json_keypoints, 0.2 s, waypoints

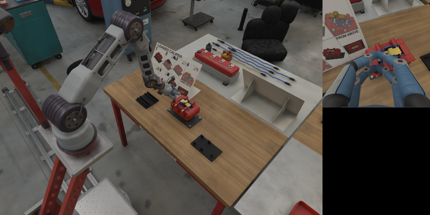R 754 -11 173, 64 -25 -72, -37 -93 0, 0, tips 19 -3 146, 18 6 147, -18 4 146, -18 -6 146. Base. Camera -18 -668 1149, 47 48 -74, 71 -70 -1
{"arm": {"points": [676.5, 19.2, 259.7, 757.3, -1.8, 173.0, 749.9, -20.4, 173.0], "thumb": [18.7, -3.5, 146.1], "index": [18.4, 5.6, 147.0], "middle": [-18.4, 4.4, 146.0], "ring": [-18.4, -5.9, 145.8]}, "base": [0.0, 0.0, 0.000]}

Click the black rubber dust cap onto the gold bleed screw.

{"arm": {"points": [673.9, 19.8, 256.2, 754.0, -1.0, 168.7, 746.7, -19.6, 168.8], "thumb": [18.6, 25.0, 127.1], "index": [18.4, -35.8, 115.5], "middle": [-18.4, -34.0, 116.2], "ring": [-18.4, 31.8, 117.7]}, "base": [0.0, 0.1, 0.000]}
